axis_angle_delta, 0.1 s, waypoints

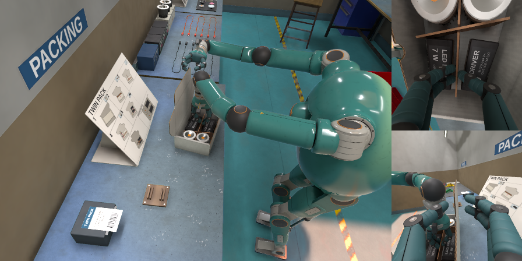R 657 -102 272, -3 100 2, 100 3 -4, 30, tips 0 -24 146, 12 23 147, -12 23 146. L 564 -14 51, -8 -1 -100, 100 3 -8, 3, tips 0 10 145, 12 -10 146, -12 -9 147. Base. Camera 355 892 901, 18 -69 -70, -95 -30 5

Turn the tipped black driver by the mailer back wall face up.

right position: -0.3 2.1 0.0; rotation: -0.42 -0.91 -0.05 0.4; gripper: 3.0; thumb: 0.0 0.1 0.0; index: 0.0 -0.1 0.0; middle: 0.0 -0.1 0.0
left position: 0.2 -0.3 0.0; gripper: 0.0; thumb: 0.0 -0.2 0.0; index: 0.0 0.4 0.0; middle: 0.0 0.2 0.0
base: 0.1 0.0 0.0
